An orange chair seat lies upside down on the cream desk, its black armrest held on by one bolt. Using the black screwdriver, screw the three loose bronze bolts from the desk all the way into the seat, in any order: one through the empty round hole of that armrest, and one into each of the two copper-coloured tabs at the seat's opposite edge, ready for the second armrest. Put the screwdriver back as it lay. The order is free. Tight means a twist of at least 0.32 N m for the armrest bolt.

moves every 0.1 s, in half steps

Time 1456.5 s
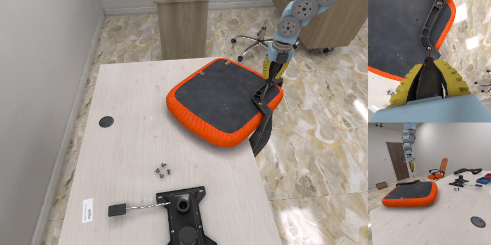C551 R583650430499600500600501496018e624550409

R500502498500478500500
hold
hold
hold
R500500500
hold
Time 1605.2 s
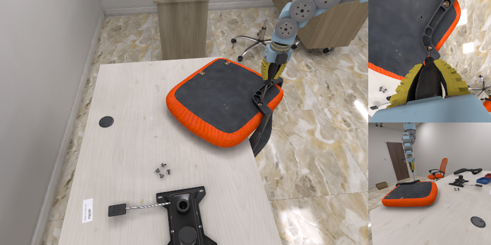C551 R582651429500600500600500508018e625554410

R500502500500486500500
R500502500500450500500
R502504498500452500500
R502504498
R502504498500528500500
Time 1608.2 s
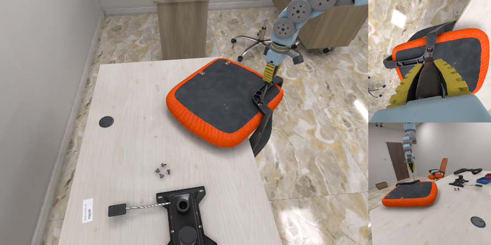C551 R582652430501600499426500433018e619554402

R500502498502614500500
R500502498502612500500
R500502498502610500500
R500502498502610500500
R500502498502608500500
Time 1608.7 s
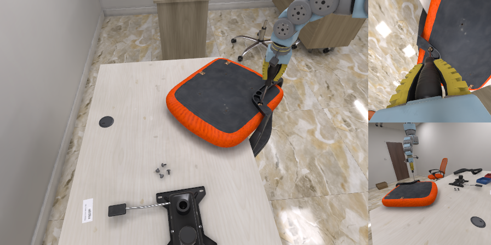C551 R583652429501600500403501523018e621561396

R498502498502608500500
R500502502500608500500
R500502502500608500500
R500502498502606500500
R502502498502592500500
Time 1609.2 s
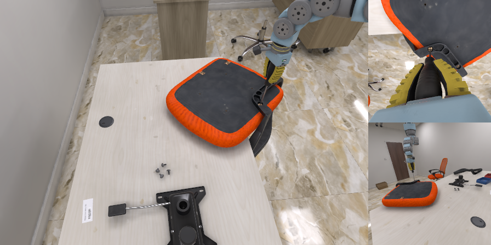C551 R582652429500600499480501598018e621563395

R502502498502552500500
hold
hold
R500502502500500498500
hold
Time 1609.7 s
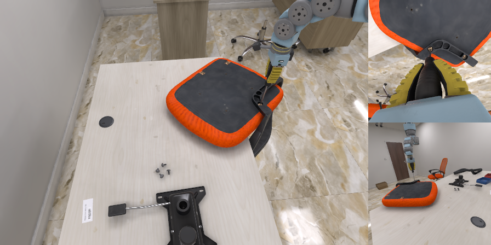C551 R582652429500600500503500600018e621563394

hold
R500498500500486498500
R500494500500474498500
R502492502500482500500
R502492500500486500500
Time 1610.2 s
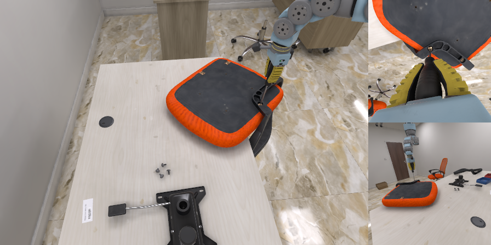C551 R582651429500600500491500600018e621563394

R498494500500454498500
R498498498500414500500
R498500498500398500500
R498498500500396500500
R498498502498394500500
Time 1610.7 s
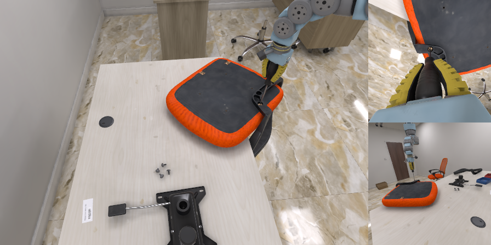C551 R582651429501600500433500574018e620561394

R502500502498394500500
R502500500500394500500
R498498496500392500500
R498498502498390500500
R498498504498390500500
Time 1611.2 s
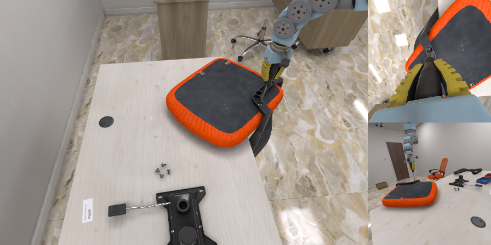C551 R582651429500600500405500469018e619555398

R502500502498388500500
R498498498498388500500
R496496500500390500500
R500498500498390500500
R500498502498390500500
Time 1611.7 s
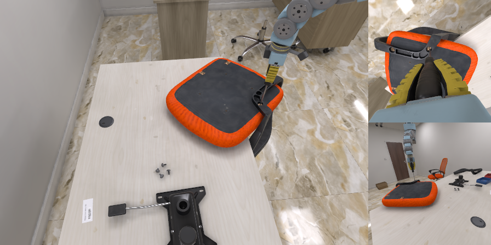C551 R582651429501600500482500402018e619550404

R498498502498390500500
R500502500498390500500
R502502502498390502500
R502500500498390502500
R498500498500390500500
